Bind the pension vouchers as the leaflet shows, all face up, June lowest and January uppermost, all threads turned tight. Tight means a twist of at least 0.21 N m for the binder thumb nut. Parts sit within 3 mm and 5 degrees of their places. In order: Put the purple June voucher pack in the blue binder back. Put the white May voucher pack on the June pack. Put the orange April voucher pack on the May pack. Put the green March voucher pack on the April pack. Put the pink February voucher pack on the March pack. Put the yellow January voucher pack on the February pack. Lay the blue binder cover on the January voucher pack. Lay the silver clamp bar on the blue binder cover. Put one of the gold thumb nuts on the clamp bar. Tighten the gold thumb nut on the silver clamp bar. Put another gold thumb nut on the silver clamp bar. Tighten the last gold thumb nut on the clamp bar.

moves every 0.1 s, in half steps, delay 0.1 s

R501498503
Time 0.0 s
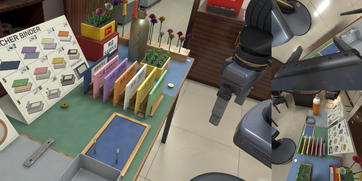C536 R559587354500600500426500432110e628494390

B504500505
R502500501 B514501516
B528502531
B541503545
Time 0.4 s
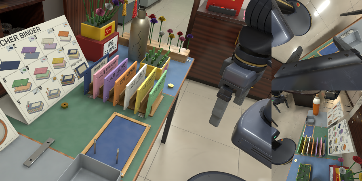C536 R557587353499600500430500429110e624494393

B551504557
B556505564
B558505566
B557505564
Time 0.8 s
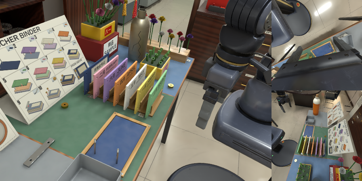C536 R546587351500600500444500417110e605494403

B552505559
B544504550
B532502537
B519501522
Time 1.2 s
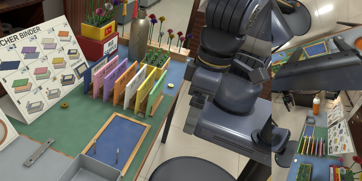C536 R537587348500600500458500409110e588494408

hold
hold
hold
hold
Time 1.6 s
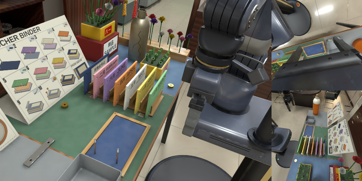C536 R537587347500600500459500409110e586494408

R483510532505488498489
R465520566511474494477
R454526587513464490500
R448526598513458490475
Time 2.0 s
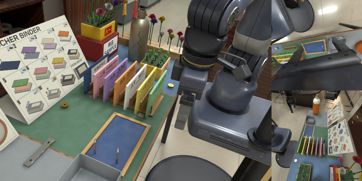C536 R531591359504600506475507403092e583494408

R443526604512456487500
R442524606510456487481
R443524604508456486500
R446524603504456484486
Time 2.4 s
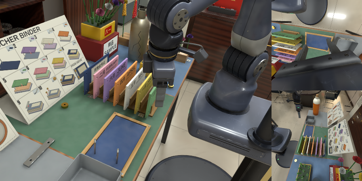C536 R518596382510598516510515402064e576496409

R443524604502454486500
R442524606502454486486
R443526604502454486500
R443528604499454487486
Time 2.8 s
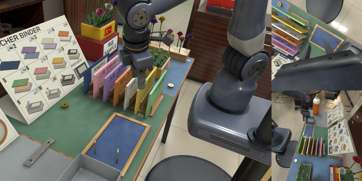C536 R506602405516597520544512411042e565499412

R445526605499454487500
R444524607499454487500
R445524605500452489500
R445522605499452491500
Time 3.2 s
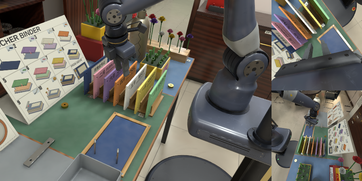C536 R493608428518595525573504432031e553504418

R450520596500458494500
R458520584502462494500
R468522565501470496500
R475524546503480499500
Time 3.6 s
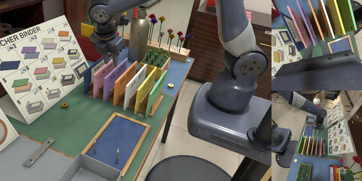C536 R484613446516594529589499455031e545509424

R488516523502490501500
hold
hold
hold
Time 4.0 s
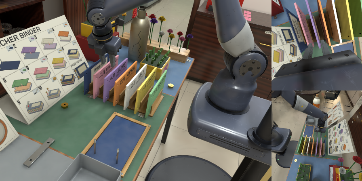C536 R482615449514594531591500459031e543510425

hold
hold
R502498501
hold
R502496501
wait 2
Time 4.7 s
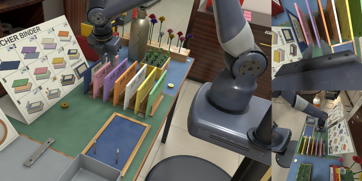C536 R482615449514594531591500459031e543510425

hold
R503522499
R503548499
R501564498
R501570498
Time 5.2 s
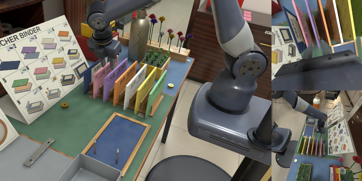C536 R482622449514594531591500459031e539514425

R501568498
R501558498
R503546499
R503536499
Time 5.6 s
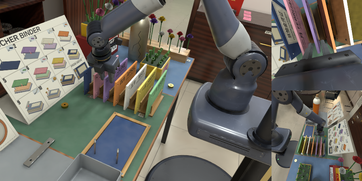C536 R482636448514594531591500459031e532520426

R503520499
hold
R502498501
R502498501502498501470
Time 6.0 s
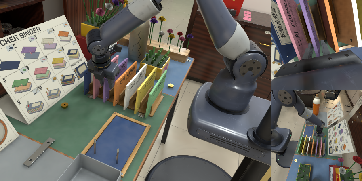C536 R482640448514594531591500459031e530522426

hold
R502498501500500500500
hold
hold
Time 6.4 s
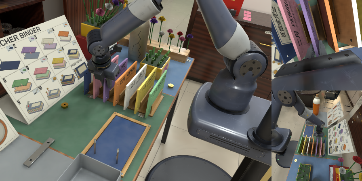C536 R482640448514594531591500459009e530522425

hold
hold
hold
R502460501
R502420501
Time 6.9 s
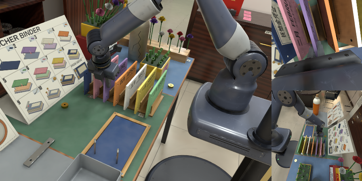C536 R482637448514594531591500460008e532520425

R504392495497498497500
R505382487490494492500
R515378474479488487500
R527380459468486483500
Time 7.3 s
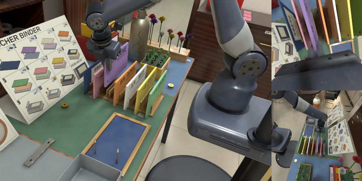C536 R483612445517596524593492464008e544509425

R538394442456484480500
R545404432447482481500
R546416428440480482500
R542430428438480484500
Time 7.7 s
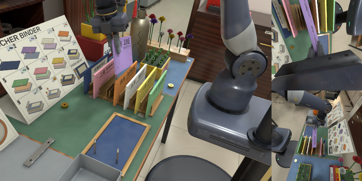C536 R492591431529595490594470484008e553504427

R535442434438480488500
R530452441438482492500
R523464447437482496500
R518478451435482500500
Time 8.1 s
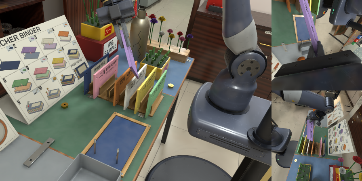C536 R498581417538580453592465515008e554504429

R511498457436484504500
R504518463437486507500
R500552468438490510500
R499582471444494512500
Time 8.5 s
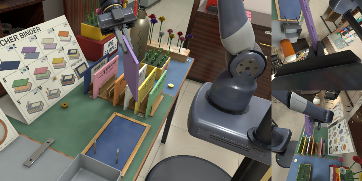C536 R499585408541552425591483538008e545510434

R501594477457498511500
R504590484473500508500
R506578490485502505500
R507560494493502501500
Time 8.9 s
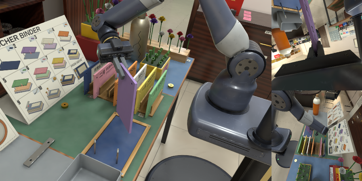C536 R499605404539535415591499541008e532522439

R507532499497500501500
R504508500
hold
R502498501
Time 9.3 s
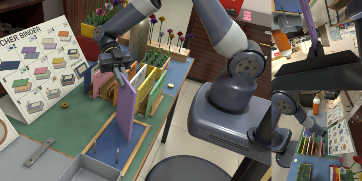C536 R500609404538535414591500541008e530524439

hold
R502502501
R502508501
R502510501
R504510501498500499500
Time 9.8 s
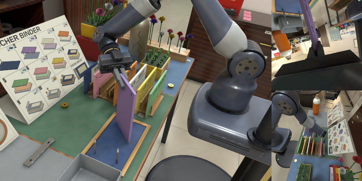C536 R500611404539534414591500541008e529525439

R504508501
R502508501
R502510501
R502498501
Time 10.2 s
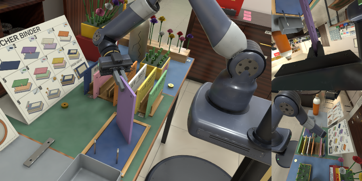C536 R500612404539534414591500541008e528527440

hold
hold
R503498499
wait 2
R502498501500500500518
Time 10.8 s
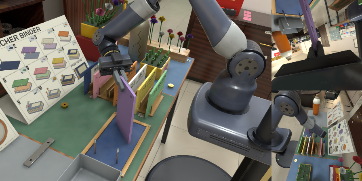C536 R500612404539534414591500541008e529526440

hold
hold
hold
R503500499503500503500
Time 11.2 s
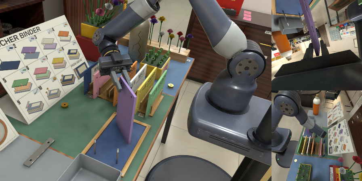C536 R500612404539534414591499541026e529526440

R503502497520500510500
R506504496536500517500
R506506496549500524500
R506508496556500527500
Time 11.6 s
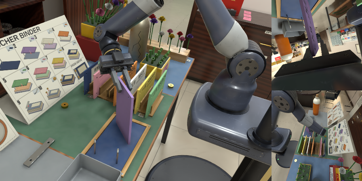C536 R500613403535553423591500541026e536517434

R506508496560500528500
R503506497560500526500
R503504497560500526500
R505504498558500528500
